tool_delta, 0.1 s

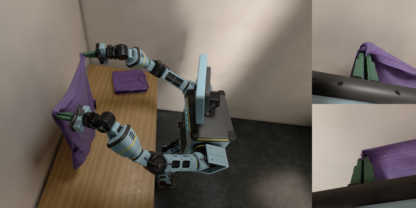R -293 715 830, -98 16 -11, 16 99 2, 3. L -310 724 427, -97 18 17, 17 0 99, 4. Base. Camera 1436, 13 80 59, 99 -16 0

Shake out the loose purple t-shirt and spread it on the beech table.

R502504508500500500497 L497500509500499500496 B546498498
